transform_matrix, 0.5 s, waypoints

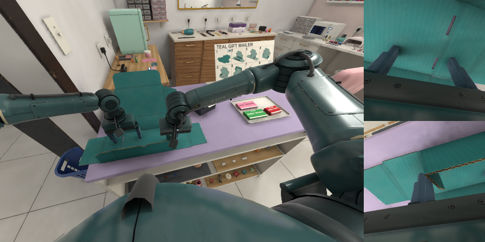R 415 -65 43, 21 5 -98, 7 100 7, 0. L 484 135 15, 1 0 -100, 1 100 0, 96. Base. Head -14 46. Camera 106 -21 459, 68 -17 -72, -25 -97 0
right matrix: -0.975 0.067 0.212 0.415 0.080 0.995 0.052 -0.065 -0.208 0.068 -0.976 0.043; gripper: 0.000
left matrix: -1.000 0.005 0.008 0.484 0.005 1.000 -0.002 0.135 -0.008 -0.002 -1.000 0.015; gripper: 0.096
base: 0.000 0.000 0.000
head: -0.251 0.798

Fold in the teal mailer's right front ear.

right matrix: -0.984 0.069 0.165 0.389 0.092 0.987 0.135 -0.014 -0.153 0.148 -0.977 0.030
left matrix: -1.000 0.011 0.004 0.482 0.011 1.000 -0.013 0.135 -0.004 -0.013 -1.000 0.006
